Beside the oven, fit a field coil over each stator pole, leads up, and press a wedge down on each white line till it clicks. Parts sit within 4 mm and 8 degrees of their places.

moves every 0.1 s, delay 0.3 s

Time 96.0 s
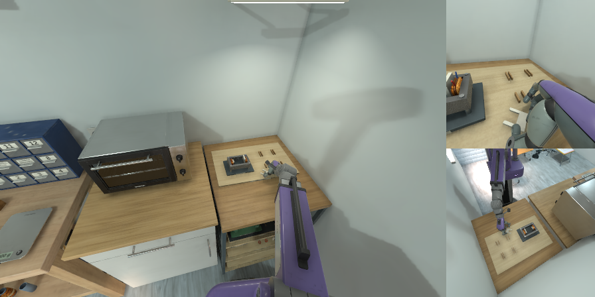C541 R566689414457586526553500585026t516517606i516579605m507536587r492531578l482532570e569642352

R499505499500499500500
R499505500
R500505500
R501505499
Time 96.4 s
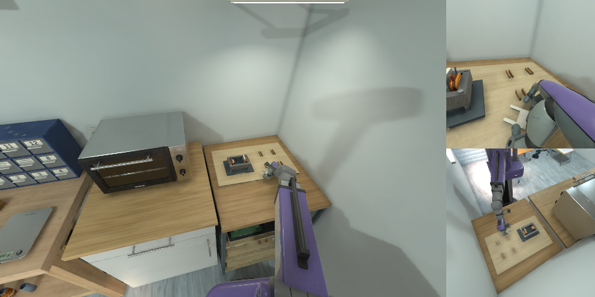C541 R565691414457587526552500586026t516517606i516579605m507536587r492531578l482532570e569644352

R501504499
R500503500
R500503500
hold
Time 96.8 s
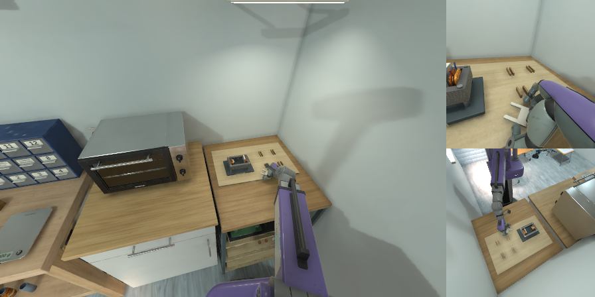C541 R565694414457587526551500586026t516517606i516579605m507536587r492531578l482532570e569646352

R500499500
R500499500
hold
hold
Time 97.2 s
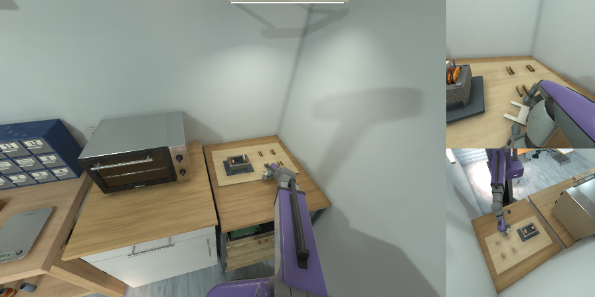C541 R565694414457587525551500586026t517517606i516579605m507536587r492531578l482532570e569647353

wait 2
Rt500502499i500498500
Rt500504498i500495500
Rt500504498
Rt501504499i501495500
Rt501504499i501495500
Rt501504499i501495500
Rt500504499i500495499
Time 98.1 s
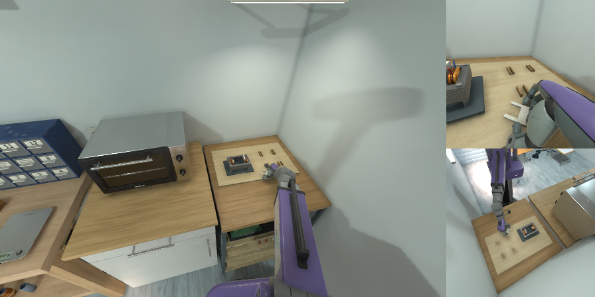C541 R565694414457587526551500586019t516521605i517575606m507536587r492531578l482532570e569646352

Rt500501500i500498499
Rt500503499i501496498m500499497r500499497l501500498
Rt500506498i501493497m500498496r500499496l501499496
Rm500498496r500499496l502499496
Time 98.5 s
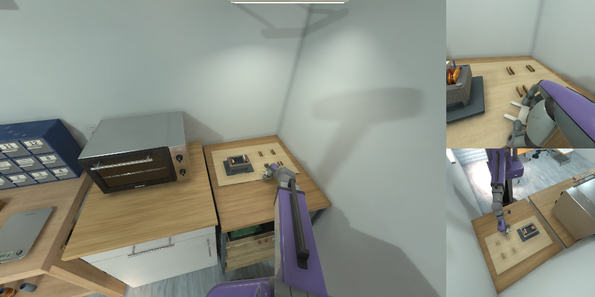C541 R565694414457587526551500586015t517523605i517571606m507536587r492531578l482532570e569646352

Rt501507498i501493498m500498496r500499496l502499496
Rm500498496r500499496l502500496
Rm500498496r500499496l501499496
Rt500507497m500499496r500499496l501499496
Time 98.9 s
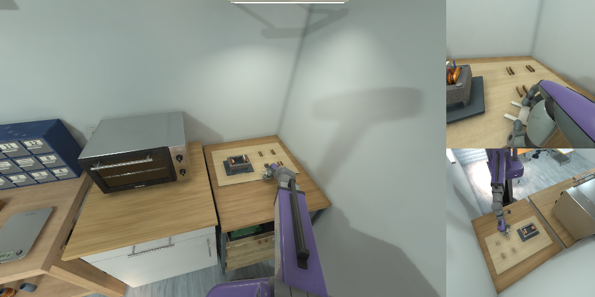C541 R565694414457587526551500586013t517524604i517569604m507534583r492530575l483531566e569646352

R500499499m500499496r500499496l500499496
R500495499m500499496r500499496
R500491500m500499496r500499496
R500488500m500500496r500500496l500501499
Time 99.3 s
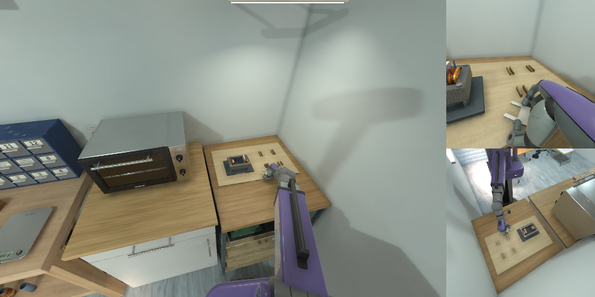C541 R565694414457587526551500586012t518524605i518569605m507532578r492529571l484530561e569646352

R500486500
R501482501
R502480503500500499500m500500497r500500497l500501499
R503485506499498496500
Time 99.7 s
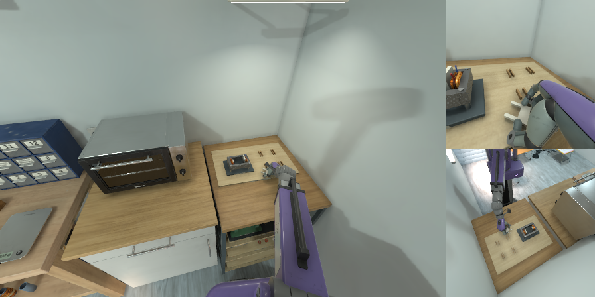C541 R565690414457587526552500586011t518525604i518570605m507532573r492528567l483530558e569643352

R503490509499497492500
R504493512498495487500
R505494514498494484500
R506496516497494483500
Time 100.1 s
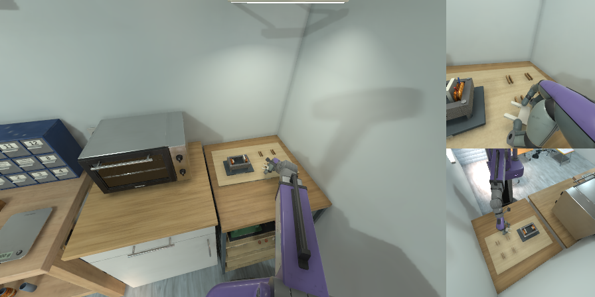C541 R566683416461589524550499587011t518525604i518570605m507532570r492528564l483531556e568637355

R506496517497494483500
R507496517497494483500
R507497517498494483500
R506497517498494483500
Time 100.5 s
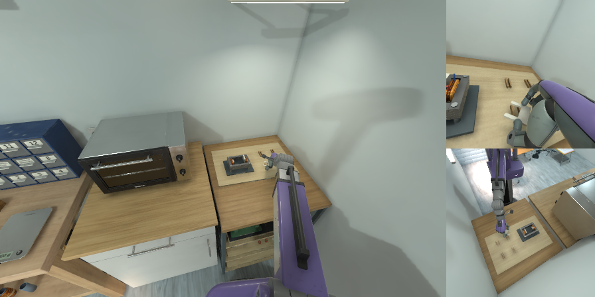C541 R569682421478596518542493590011t518525604i518570605m507532570r492528564l483531556e566634361

R506497517497494483500
R506497517497494483500
R506497516497494483500t499506498m500501500
R507497516498494483500
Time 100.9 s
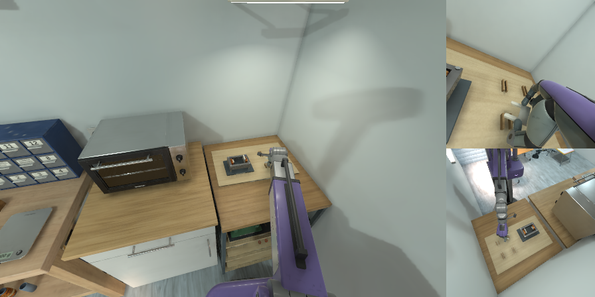C541 R573681430504599513530487595011t518525604i518570605m507532570r492528564l483531556e561632373

R506498517498494483500
R506498517497494483500
R507498516497494483500
R507498516497493483500
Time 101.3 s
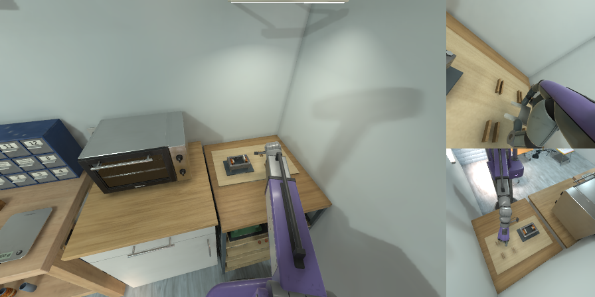C541 R576680436525596510519485597012t517525604i518570605m507533570r492528564l483531556e559632379

R506498516498493483500
R506498516498494483500
R507498516497494483500
R507498516497494483500
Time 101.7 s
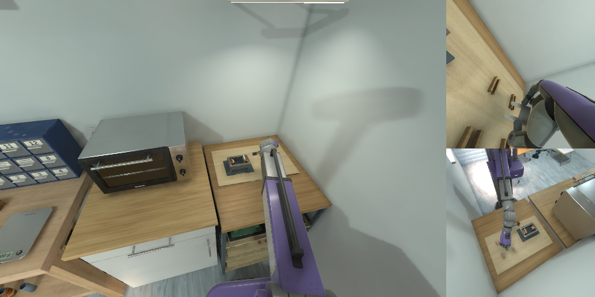C541 R580679445551586509504487599012t517525604i518570605m507533570r492528564l483531556e554635388

R507499516498494483500
R507499516498494482500
R507499515497494483500
R506501511497494485500
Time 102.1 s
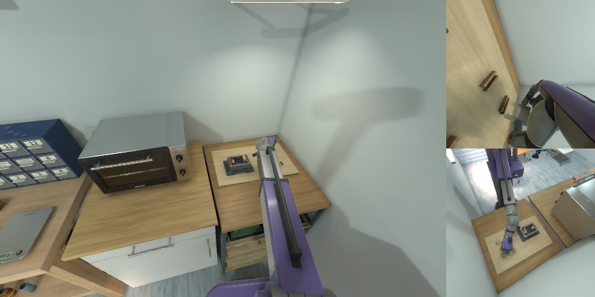C541 R584678452570571511492492599012t517525604i518570605m507533570r492528564l483531556e552639395

R505504508498495488500
R503510505
R502513503500499498500
R502508501
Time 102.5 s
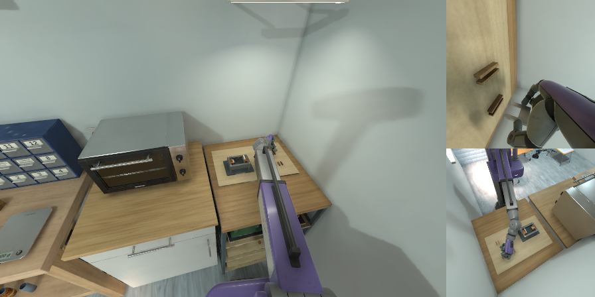C541 R587678459583553515482500598012t517525604i518570605m507533570r492528564l483531556e551645399

hold
hold
hold
hold
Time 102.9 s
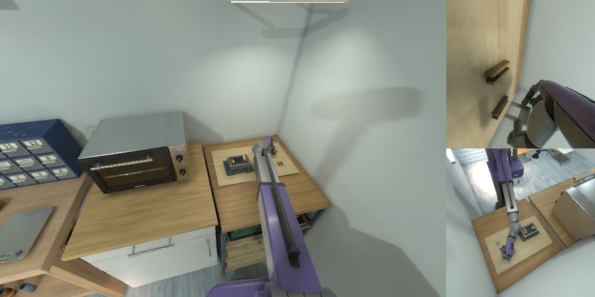C541 R588682460585550516481501598012t517525604i518570605m507533570r492528564l483531556e551649400

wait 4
Rt500505499i501492496
hold
hold
R501499498500500501500
R501501498500498503500
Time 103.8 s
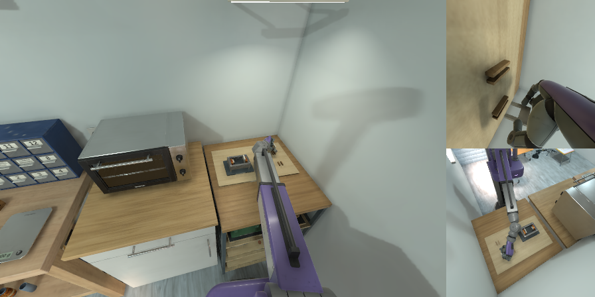C541 R588682460585550516481501598012t517524605i518569605m507533570r492528564l483531556e551649400

R501502498499497504500
R501502498499497503500
R500502499500498502500
R500504499
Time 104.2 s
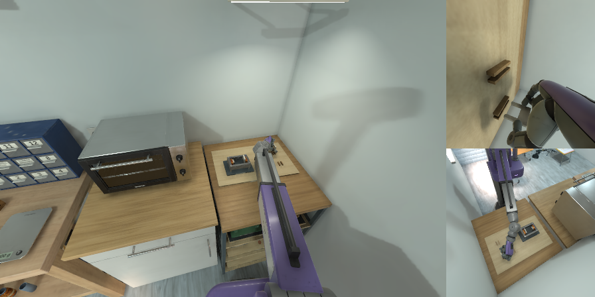C541 R588683460583553518478501598012t517524605i518569604m507533570r492528564l483531556e553648399

R500505499
R500505499
R500499499
hold
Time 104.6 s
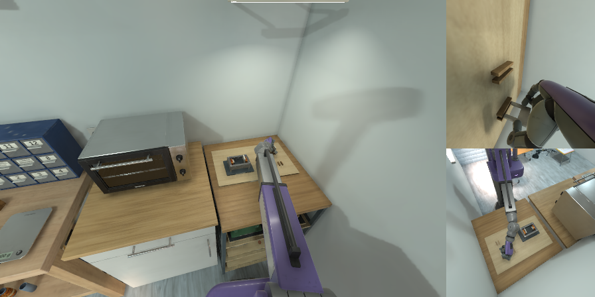C541 R588685460582554519477501597012t516524605i518569604m507533570r492528564l483531556e553649399

hold
hold
hold
hold
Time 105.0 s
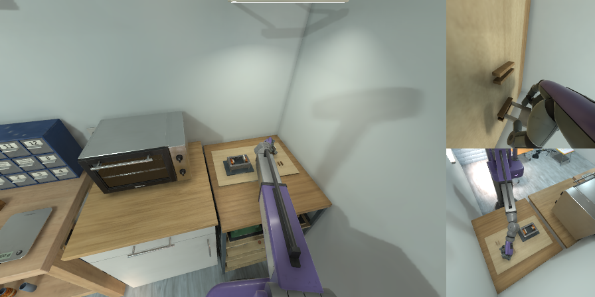C541 R588685460582554519477501597012t517524605i518569604m507533570r492528564l483531556e553649399

Ri501495498r499500498
R500498500499502498500t500503498i500497499m500500501r499501499l501500502
R500497501498504496500m500500503r499501501l501500504
R499498501498504497500m500500505r500501502
Rr500501502l501500504
R501500499
R501501499
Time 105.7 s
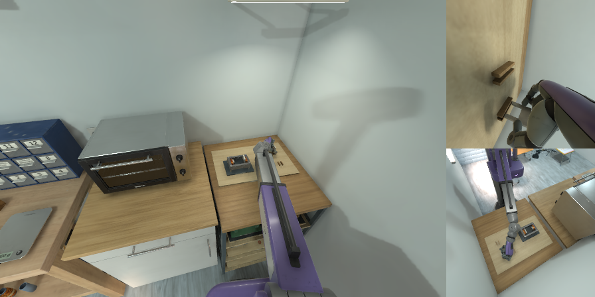C541 R588684460584552515480503598012t517524605i517570605m507533572r492529565l483531558e551649401

R501503499t500502499i501496499m500501502r499500500l500500502
R500504499
R500504499
R501498499t501503499i501494498m500500499r500500498l501500501
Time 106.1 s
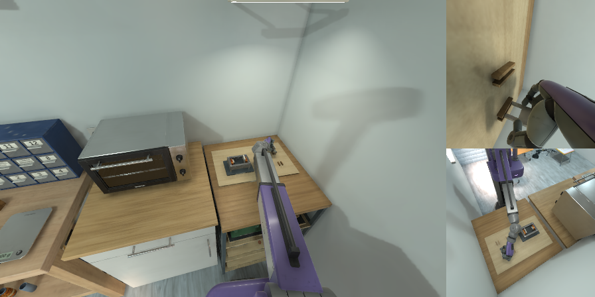C541 R588685460584552514481504598012t517524605i517570605m507533575r492530568l483531560e551650402

Rm500499498r500500497l501500500
Rt500504499m500499497r500500496l501500499
Rl501500499
R500499499m500500498r500500496l501500499
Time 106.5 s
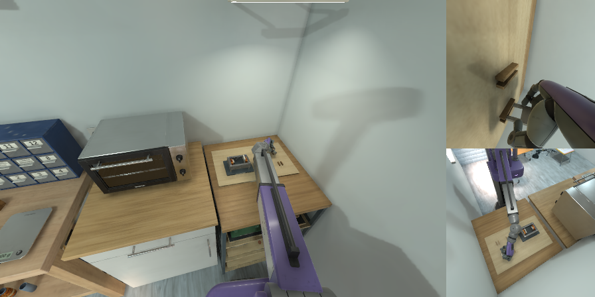C541 R588686460584552514481504598012t517524604i518570605m507534576r491530569l482531561e551650402

hold
R500499499500499500500t500503499i501495498r500500498l501500501
R501499499500497500500m500500502r500500501l501500502
R501498499500496500500l501500503
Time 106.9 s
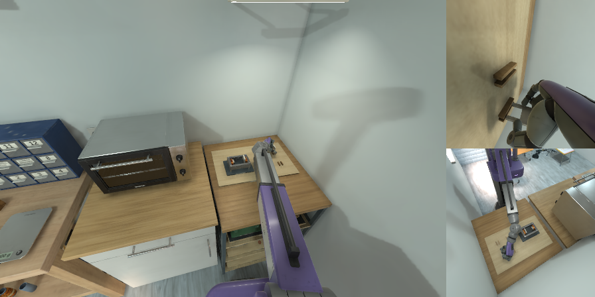C541 R588685460584552514481504598012t517524605i518570605m507533573r492529566l483531558e551650401

R501499499500497500500m500500503
hold
R500501499501500501500
R500502498
